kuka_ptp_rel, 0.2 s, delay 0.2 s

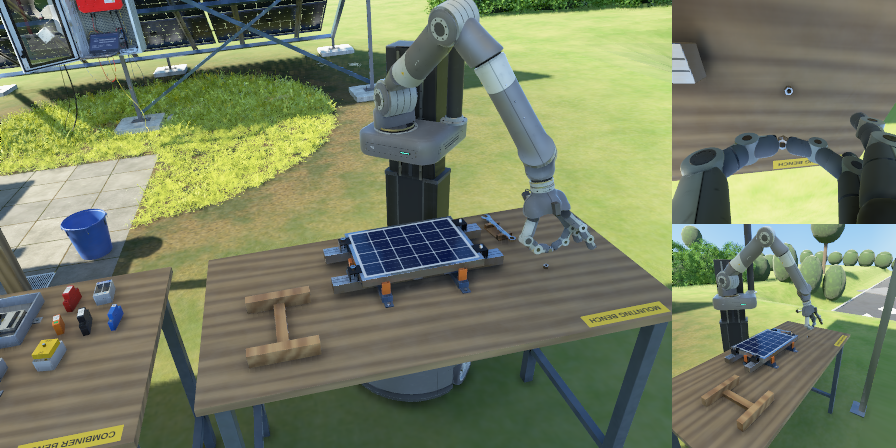R joints -58 43 19 107 -45 21 -33, 234 577 91, 7 27 -96, -70 70 14, 8, tips 0 -18 157, 30 95 176, 0 13 160, -30 96 176. Torso joints 865. Base. Camera 1420 777 869, -67 -53 -51, -58 81 -9

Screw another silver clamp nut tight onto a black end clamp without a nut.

PTP_REL {A1 7.14, A2 -0.42, A3 5.56, A4 2.06, A5 -2.48, A6 6.09, A7 -19.08}
GRIP(0.0)
